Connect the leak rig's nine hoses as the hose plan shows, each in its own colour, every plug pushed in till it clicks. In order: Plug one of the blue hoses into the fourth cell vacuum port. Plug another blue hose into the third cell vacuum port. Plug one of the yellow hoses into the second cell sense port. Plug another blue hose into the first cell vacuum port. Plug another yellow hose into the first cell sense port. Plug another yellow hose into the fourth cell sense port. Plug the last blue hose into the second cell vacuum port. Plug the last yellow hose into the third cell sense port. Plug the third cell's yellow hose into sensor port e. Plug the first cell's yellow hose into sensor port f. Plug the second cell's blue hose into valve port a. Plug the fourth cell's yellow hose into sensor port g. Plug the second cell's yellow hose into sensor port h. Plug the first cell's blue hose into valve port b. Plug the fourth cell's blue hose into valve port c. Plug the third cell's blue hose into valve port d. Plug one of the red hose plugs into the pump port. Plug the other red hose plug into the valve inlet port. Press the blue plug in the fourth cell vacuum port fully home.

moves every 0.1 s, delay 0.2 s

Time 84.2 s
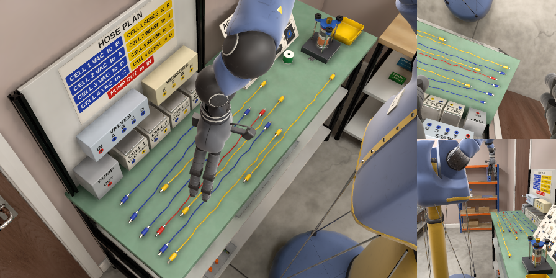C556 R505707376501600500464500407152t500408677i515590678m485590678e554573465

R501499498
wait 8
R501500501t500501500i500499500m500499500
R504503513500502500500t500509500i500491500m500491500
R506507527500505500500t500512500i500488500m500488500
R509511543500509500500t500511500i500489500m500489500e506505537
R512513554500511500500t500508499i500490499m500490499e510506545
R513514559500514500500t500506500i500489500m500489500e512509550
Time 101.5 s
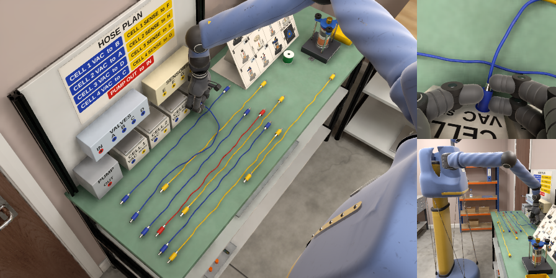C556 R494821508501600500451500413005t500485658i515512660m485513660e584675501

R503486496t500494501i500507500m500506500
R508475492t500495501m500505500
R517466482i500502500m500502500e518478506
R522464472500500500500t500499500e523476506
R507470459500501500500t500501500e509485502
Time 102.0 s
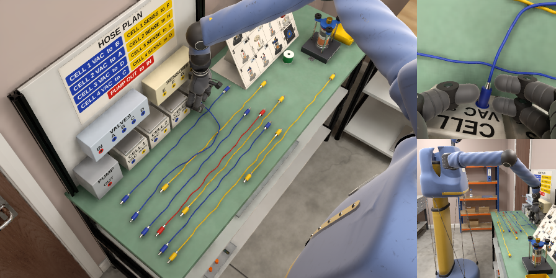C556 R495818507501600499452500412016t500480659i515519660m485518660e587671502

R487481448500502500500i500499500e487494496
R470491445500502500500e469502491
R462496448500502501500e462505488
R459499449500503501500
R460499449501503502500
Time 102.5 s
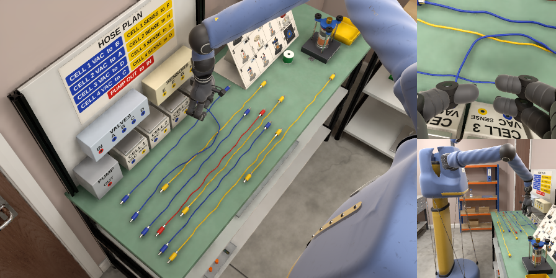C556 R495804485500600500451500413018t500479659i515519660m485520660e587664501

R462499450501503502500e460509483
R461497450501503502500e458508480
R460498450501503502500e456507477
R459499450502503502500
R458498451502503503500
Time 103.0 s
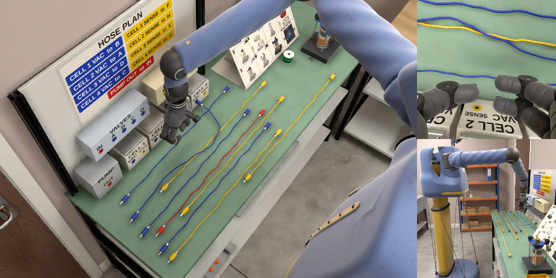C556 R473804458497600502446500416017t500479659i515519660m485520660e565667492

R461500451501502503500e461510472
R461499451501502502500e458507469
R461498451501502502500e459509467
R462497454501502502500e461508466
R467501457501502502500e465509467
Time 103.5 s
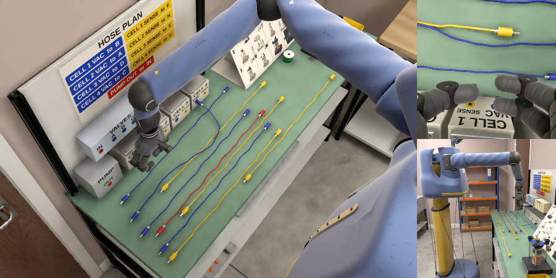C556 R451804432494600505442500419017t500479659i515519660m485520660e540671476

R470499463e471506470
R476499469501501501500e476507473
R481499475
R485498481
R492500489
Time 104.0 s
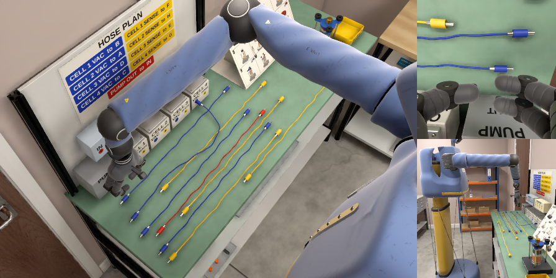C556 R433804410492600506439500421017t500479659i515519660m485520660e523674459

R498499496
hold
hold
hold
R503511503
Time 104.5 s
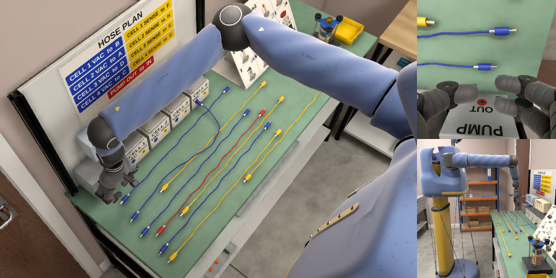C556 R429804405492599507439500421017t500479659i515519660m485520660e519675454

R506524507500501501500
R507531509
R507531510
R506529507e500518499
R504524503
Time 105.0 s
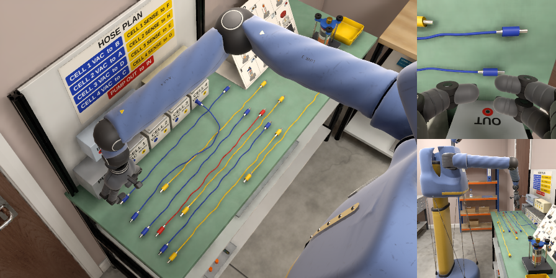C556 R431813408491599506438500422017t500479659i515519660m485520660e521681456

R502518500
R502513499501500500500
R506506496501499500500
R510501492500497500500
R513499491500496500500
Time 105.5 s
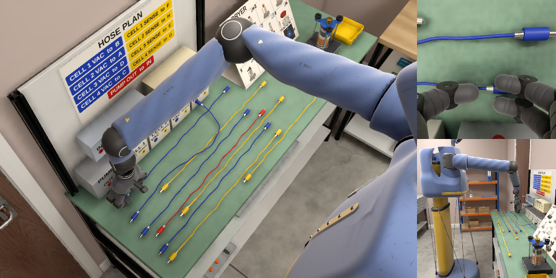C556 R433825411491599507438500422017t500479659i515519660m485520660e521688456

R512499492500496500500
R508499495
R503499498500499500500
hold
hold
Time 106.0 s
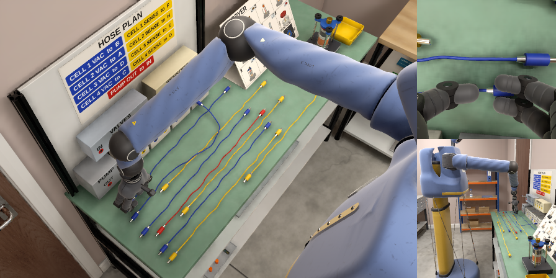C556 R438826408491599506443500418017t500479659i515519660m485520660e523688458

hold
R499491498500497500500t500498500i500502500m500501500
R499483497500492499500
R499483497500482499500e498482500
R499488496500474498500e497481498
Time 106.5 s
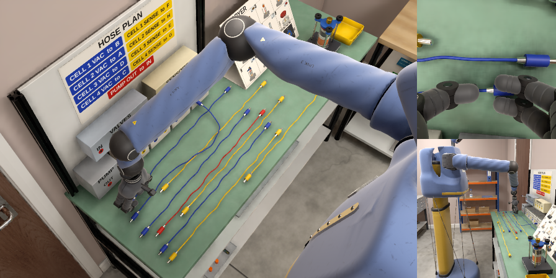C556 R438825408491599506444500417018t500479659i515519660m485520660e523687458

R498491496500471498500e494484495
R498492497500470498500e495483495
R497493497500470498500
R498493497500470498500
R498494495500470498500
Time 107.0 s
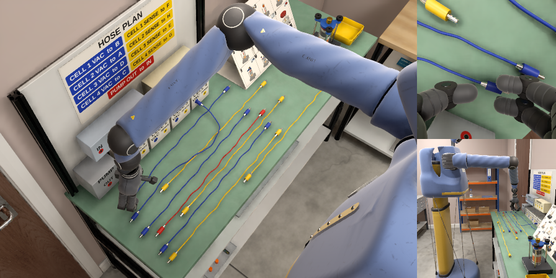C556 R437819406491600502482501402020t500477659i515521660m485521660e522676457

R497493496500470498500
R498494496501471498500e490484487
R498495496501471498500e488484483
R497494494501470498500
R497494494501470498500
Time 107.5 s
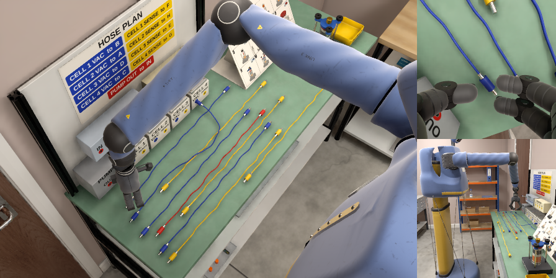C556 R436816405495600499543501410021t500477659i515521660m485521660e518668452

R497494494502471499500e494499491
R496495494502471499500e496509495
R495495492502474499500e495510494
R494494491501479499500e493503490
R497497492501488499500
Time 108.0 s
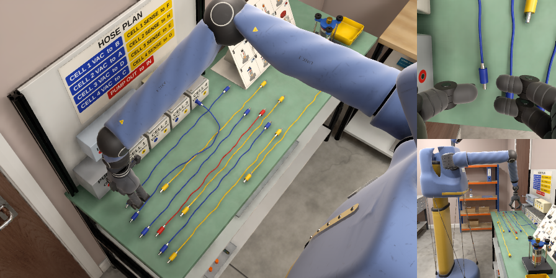C556 R434814402499600499584501446021t500477659i515521660m485521660e514663446

R499497496501496500500
hold
hold
hold
hold
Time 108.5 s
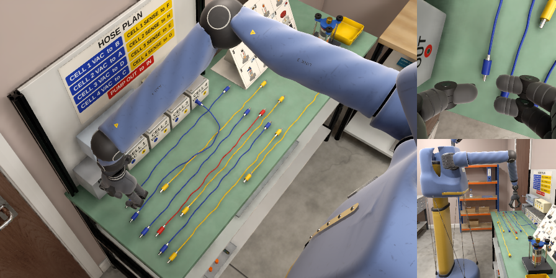C556 R433812400500600501594501465021t500477659i515521660m485521660e512663444

R503512506
R506525513500499500500
R507530514499499500500
R505527511499499500500e507535511
R504523506e505534508
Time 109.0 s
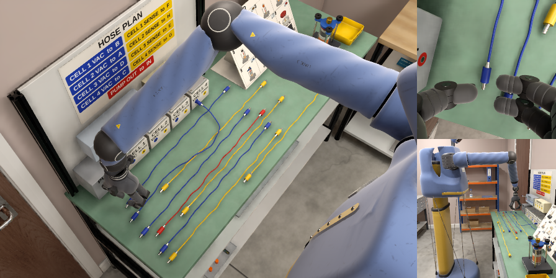C556 R434818403500600500594500465021t500477659i515521660m485521660e512667445

R502517501e501520500
R500507499e498509497
R500502498501500500500
hold
hold
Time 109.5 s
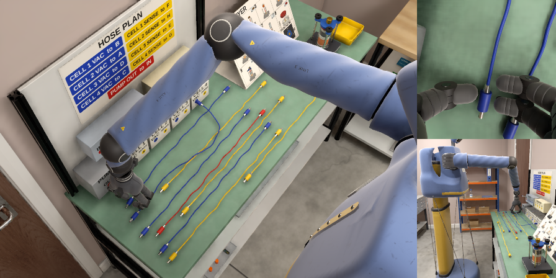C556 R435828406500600499594500466020t500478658i515521660m485521660e514677448

Rt500505500i500496500m500496500
hold
Rt500505500i500496500
Rt500503501i500496501m500496501
Rt500503501i500496501m500496501
